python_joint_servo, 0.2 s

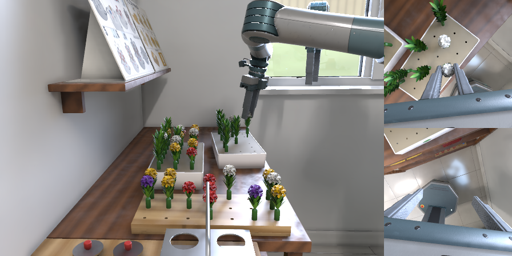R joints 107 28 -82 128 -69 93 -78, 412 -78 301, 0 0 -100, 0 -100 0, 128. L joints 102 22 -106 103 87 -71 67, 631 47 161, 20 -5 -98, -24 -97 0, 30. Torso joints 658. Base. Camera 201 1231 401, 49 -84 -23, -86 -50 -1
right.servo_j([1.873, 0.491, -1.436, 2.239, -1.198, 1.621, -1.366])
right.gripper.move(0.128)
left.servo_j([1.785, 0.391, -1.855, 1.790, 1.522, -1.246, 1.163])
left.gripper.move(0.030)
torso.move(0.658)
base.move(0.000, 0.000, 0.000)

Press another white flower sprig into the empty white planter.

left.servo_j([1.775, 0.387, -1.858, 1.781, 1.513, -1.240, 1.161])
left.gripper.move(0.020)
